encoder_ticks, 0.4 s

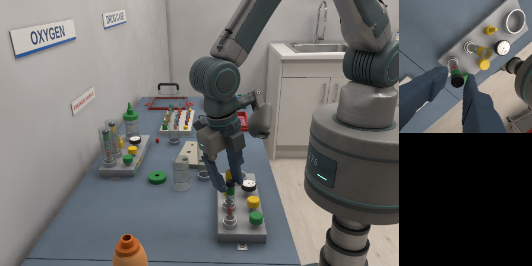R joints -19 37 104 0 52 -89, 494 158 157, -22 -7 -97, -93 -28 23, 30. Torso joints 239. Base. Camera 722 763 549, -22 -89 -40, -97 24 -2
1836,2467,3230,2053,2643,1039,30,239,0,0,2048

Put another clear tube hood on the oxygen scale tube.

1838,2452,3231,2053,2656,1037,30,239,0,0,2048
